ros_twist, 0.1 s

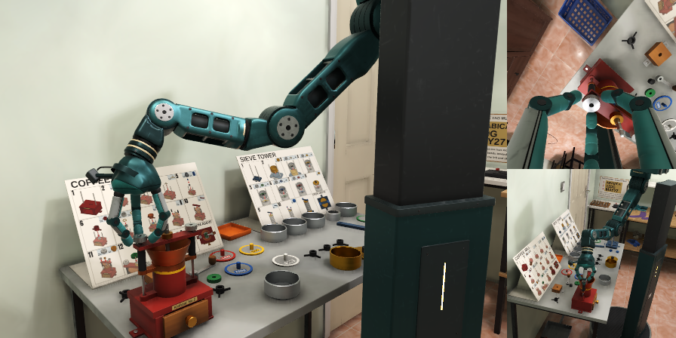R 32 571 210, 0 0 -100, 56 -83 0, 35, tips 0 -26 153, 23 13 152, -22 13 153. Base. Camera -766 576 481, 94 -29 -18, -30 -95 -2

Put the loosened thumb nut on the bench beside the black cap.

twist: {linear: {x: 0.000, y: 0.000, z: 0.000}, angular: {x: 0.00, y: 0.00, z: 0.00}}
gripper: {position: 0.034}
thumb: {thumb_x: 0.000, thumb_y: 0.025, thumb_z: 0.009}
index: {index_x: -0.018, index_y: -0.010, index_z: -0.002}
middle: {middle_x: 0.017, middle_y: -0.007, middle_z: 0.006}
cmd_vel: {linear: {x: 0.000, y: 0.000}, angular: {z: 0.00}}
